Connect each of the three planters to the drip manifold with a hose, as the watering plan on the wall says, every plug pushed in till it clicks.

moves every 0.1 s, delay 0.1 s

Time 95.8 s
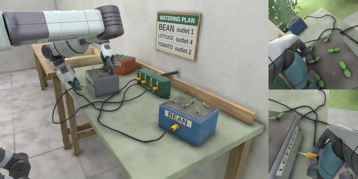C523 R420611511529588539539527412004t525539633i527572636m509556579e473517455 L461594534504600495447506584016t522467631i526416634m509445593e342536596

R504500503
R507501504 Lt503501502i500501500
R508500504 Lt502498501i500503500m500500497
R507500503500499501500 Lt502497500i500504499m500501496
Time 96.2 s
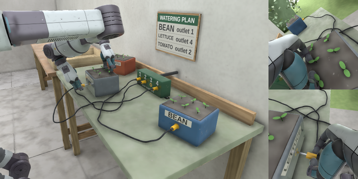C523 R422611513529588539538527412004t525539633i527572636m509556579e474517454 L460594534504600495447506584015t522466631i526417634m509445593e342536596

R505500502500498501500 Lm500501496
R505499501500497501500 Lt502499502i500501501m500500496
R504499501 Lt502501503i500499502m500500496
R502500501500499501500 Lm500500496
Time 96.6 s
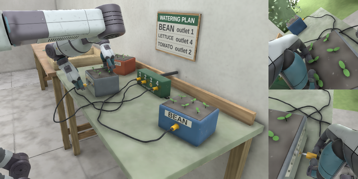C523 R424611513526588540541527413004t525539633i527572636m509556579e475516452 L460595534504600495447506584010t523463630i526420633m509446587e341536596

Li500498501m500500498
Lt501503502i499497501m500500501
Lt501503503m500500503
hold
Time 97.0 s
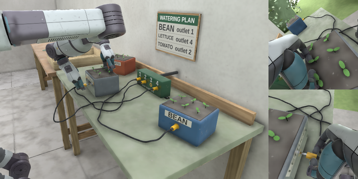C523 R424611513525588540541527413004t525539633i527572636m509556579e475516452 L460595534504600495447507584010t523463630i526420633m509446585e341536596

Lm500500503
R502500501
Lt502503503m500500502
hold
Lm500500501
hold
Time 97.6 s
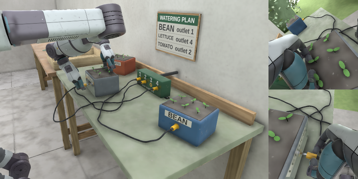C523 R424611513526588540541527413004t525539633i527572636m509556579e475516452 L460595534504600495447506584011t523464630i526419633m509446590e341536596

Rt501507497i501493496 Lm500500501
R502501501t501510496i501490495
Ri502490495
Rt502513495i502488494 L497509498
R502500502t503515494i503486493 L495510497
